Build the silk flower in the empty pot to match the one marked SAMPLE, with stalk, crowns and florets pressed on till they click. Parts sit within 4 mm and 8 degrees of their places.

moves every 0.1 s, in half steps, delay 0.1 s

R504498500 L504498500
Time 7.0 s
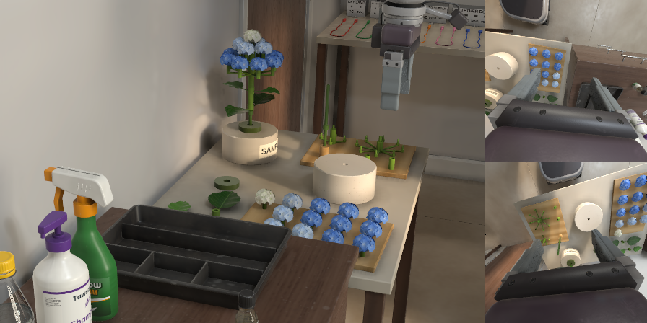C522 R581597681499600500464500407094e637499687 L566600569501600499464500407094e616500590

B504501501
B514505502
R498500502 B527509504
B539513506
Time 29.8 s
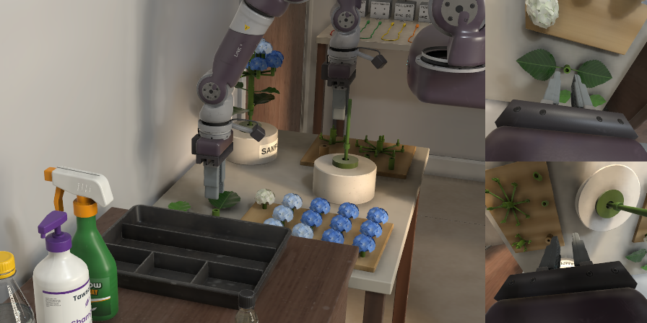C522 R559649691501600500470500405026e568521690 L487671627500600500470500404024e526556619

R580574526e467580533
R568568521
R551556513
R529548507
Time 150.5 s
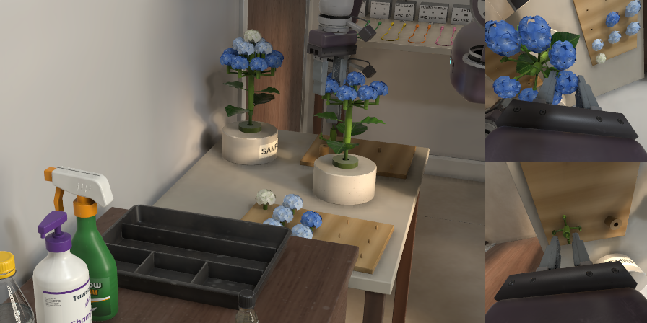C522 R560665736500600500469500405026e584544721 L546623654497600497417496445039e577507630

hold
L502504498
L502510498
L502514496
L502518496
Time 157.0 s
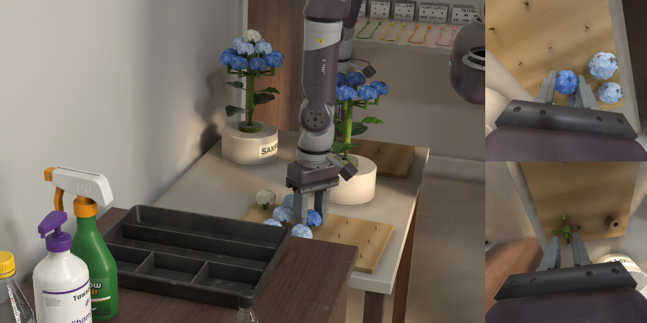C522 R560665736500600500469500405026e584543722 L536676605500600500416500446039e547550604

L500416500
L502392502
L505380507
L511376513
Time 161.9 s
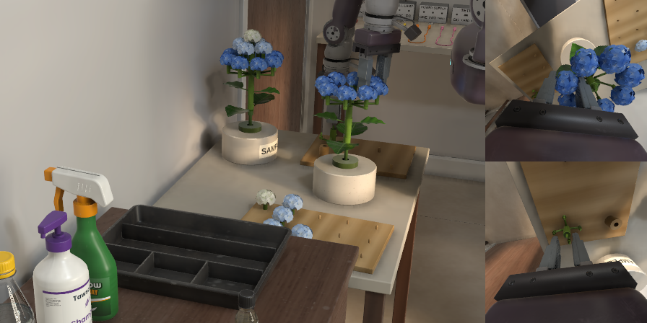C522 R560665736500600500469500405026e584543721 L572624668496600498417496445041e592508638

hold
hold
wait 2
L502488498
L502468498
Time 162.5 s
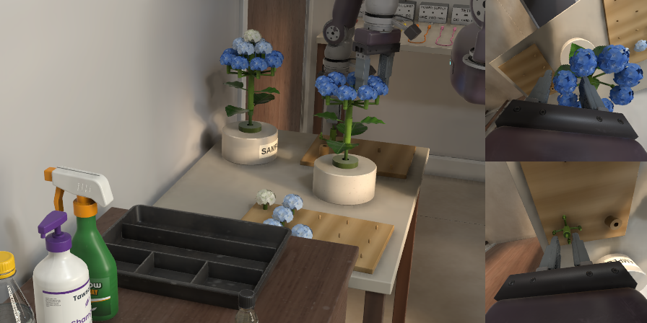C522 R560665736500600500469500405026e584543722 L571624668496600498417496445054e592507638

L502456496
L500450498
L497460492500498500500
L490474479
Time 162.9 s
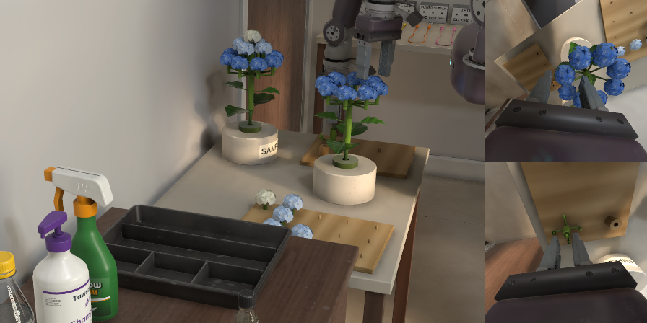C522 R560665736500600500469500405026e584543722 L572616668496600498417496445054e594502633

L480486462500496500500
L469492445500494498500
L459498426500490498500
L449502407502486498500
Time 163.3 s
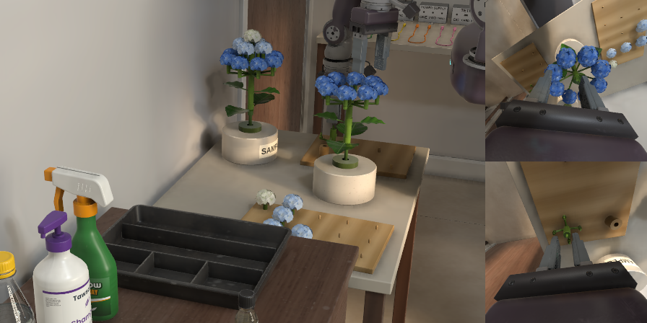C522 R560665736500600500469500405026e584543722 L567612660497600498418497442054e593499627

L442506396502484496500
L440508394500482498500
L440510392498480500500
L440512394498480502500
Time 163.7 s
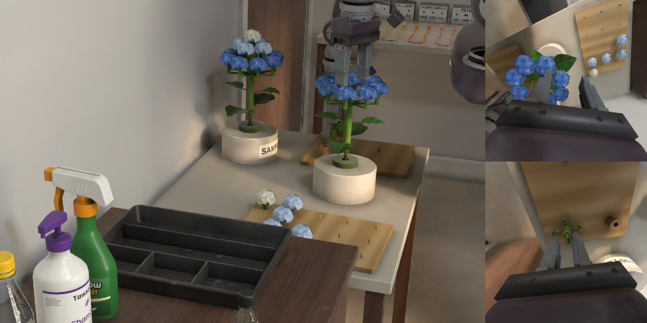C522 R560665736500600500469500405026e584543722 L555613639500600501426501433054e586498616

L442520396498480502500
L446530400498478502500
L449540407498478502500
L452550415498480502500
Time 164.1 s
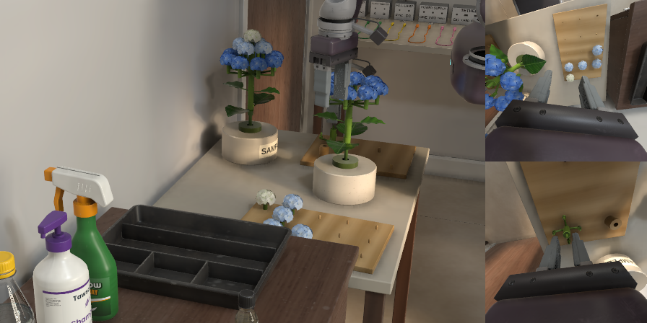C522 R560665736500600500469500405026e584543722 L543618616501600501437501422054e577501606

R502506500 L455564423496482502500
R500520498500502500500 L461582430496482502500
R500534498 L468598439498480502500
R500542500 L474606453498480504500
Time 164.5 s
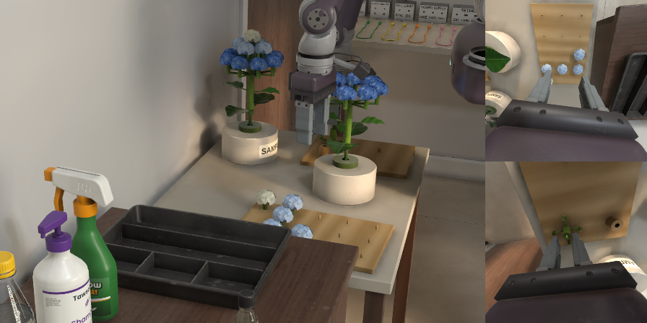C522 R560667736500600500469500405026e583546722 L533632599501600501449501414054e562512598

R500538500 L483608466498484504500
R502528500 L492606479498486502500
R502518498 L497590488500490502500
L499568494500494504500
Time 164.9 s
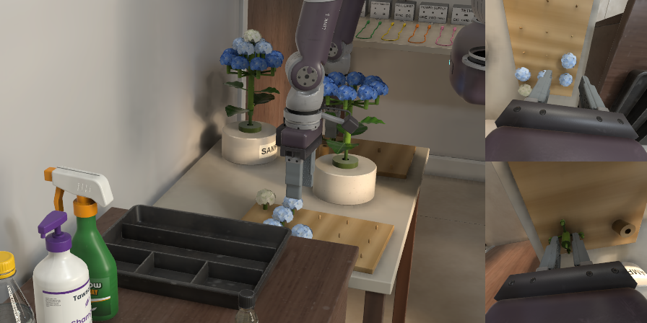C522 R560676736500600500469500405026e582553723 L529656592501600500461501408054e550532593

R502498500 L500540498500496504500
L504516500
hold
hold
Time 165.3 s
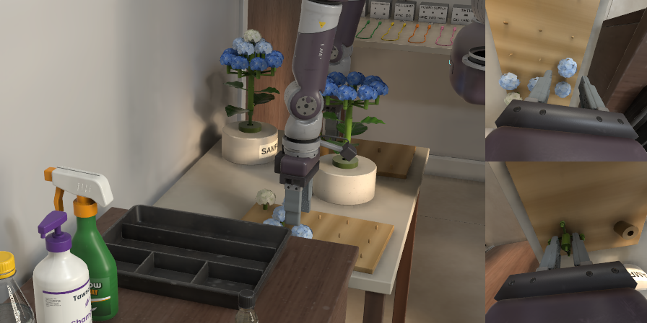C522 R560677735500600500469500405026e582554723 L529666591500600500464500407054e547541592

L500500500
R500498500500500500474
hold
hold
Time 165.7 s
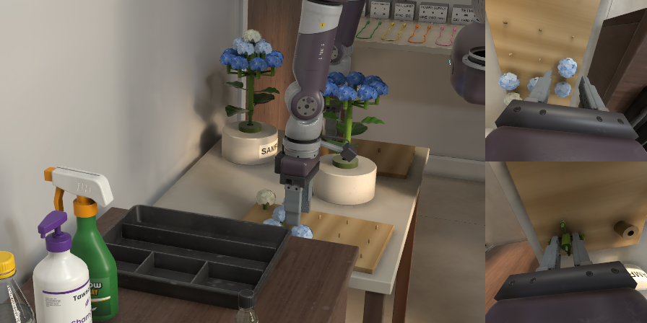C522 R560677736500600500469500405015e582554723 L528666591500600500464500407054e547542592

hold
hold
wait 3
R502486498
R502466498
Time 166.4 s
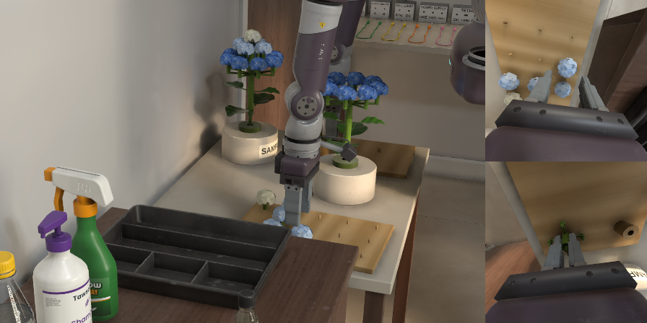C522 R560676736500600500469500405015e582554723 L528666591500600500464500407054e547541592

R502436498
R502406498
R501386492
R502380482 L502498498
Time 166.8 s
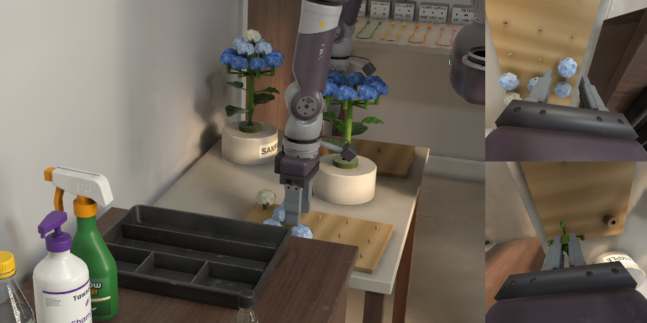C522 R560660735499600501469500405015e584542721 L528666591500600500464500407054e547542592

R501380468
R499382452
R498388436
R500402422498498498500
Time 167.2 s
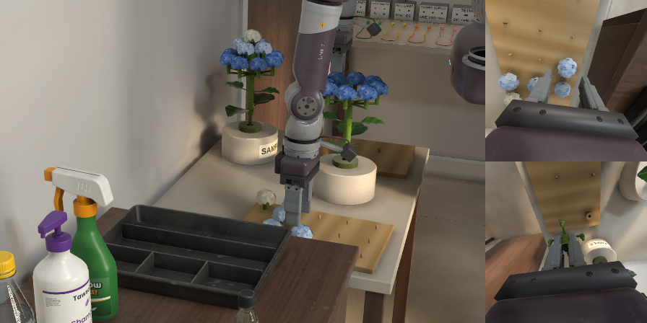C522 R560634727499600501468501405015e591519712 L528666591500600500464500407054e547542592

R499416407
R498430397
R497442389
R496452379496498500500
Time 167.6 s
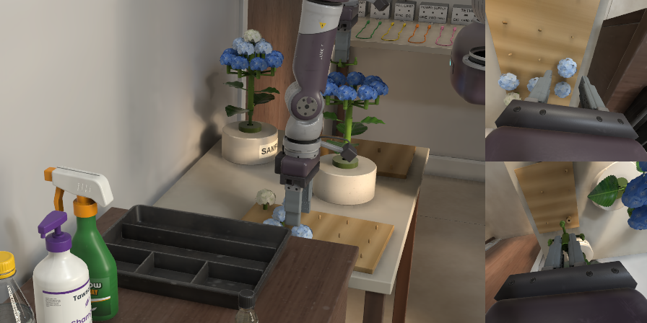C522 R559617706500600501469501405015e599504697 L528666591500600500464500407054e547542592

R496462375
R498470373
R500480379498498500500
R498490395
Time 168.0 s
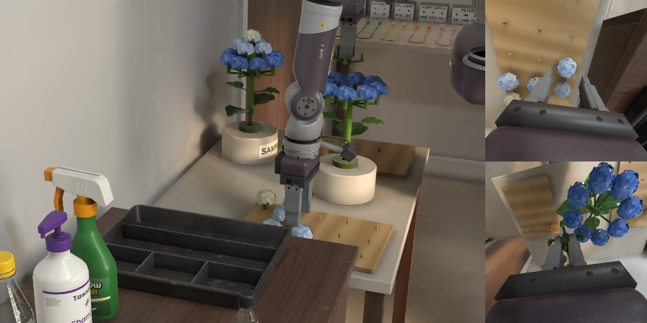C522 R559609679499600501470501405015e604499683 L528666591500600500464500407054e547542592

R498500417
R500510442
R501512466
R501506486
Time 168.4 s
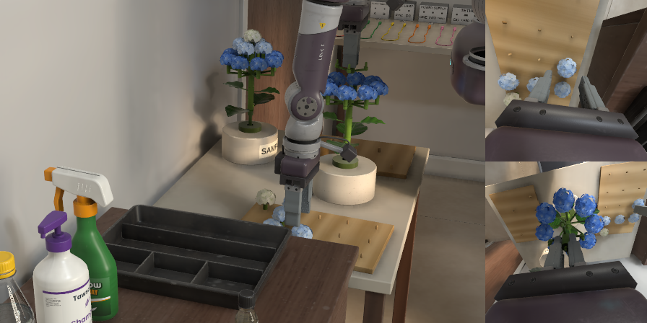C522 R558610663500600501470500404015e603500674 L528666591500600500464500407054e547542592

R502500496
hold
hold
R504508500500502500500
R504518500
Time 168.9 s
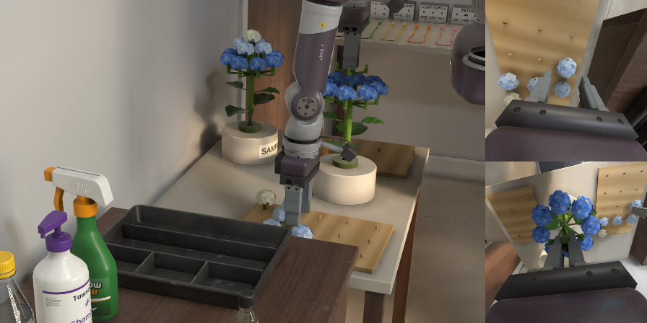C522 R558610662500600500470500404015e603500673 L528666591500600500464500407054e547542592

R504522502
R502522502500500500500
R502520502
R504516500
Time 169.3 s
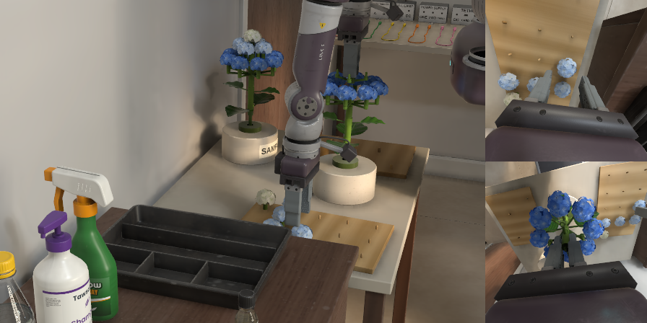C522 R558615662500600500470500405015e600503673 L528666591500600500464500407054e547542592

R504508500
hold
hold
hold
R502506500
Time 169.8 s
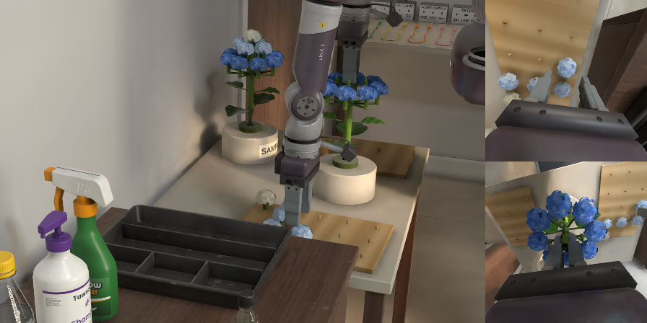C522 R559618662500600500470500405015e599504672 L528666591500600500464500407054e547542592

R502514500
R502518502
R502518500
R502514500
